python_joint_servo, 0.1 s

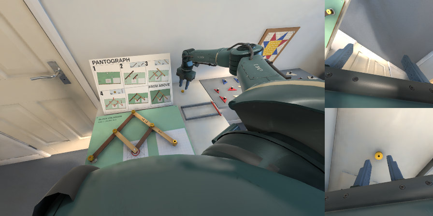R joints 84 56 -106 53 -80 71 72, 520 -515 52, 0 0 -100, -97 -24 0, 36. L joints 125 69 -104 100 -75 106 -149, 415 379 329, 0 0 -100, 0 100 0, 110. Torso joints 446. Base. Head -35 49. Camera 94 -45 531, 54 -37 -75, -57 -82 0
right.servo_j([1.458, 0.976, -1.846, 0.923, -1.390, 1.242, 1.255])
right.gripper.move(0.036)
left.servo_j([2.178, 1.204, -1.821, 1.741, -1.307, 1.845, -2.594])
left.gripper.move(0.110)
torso.move(0.446)
base.move(0.000, 0.000, 0.000)
head.move(-0.604, 0.851)

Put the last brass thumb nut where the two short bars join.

right.servo_j([1.457, 0.975, -1.846, 0.927, -1.393, 1.237, 1.258])
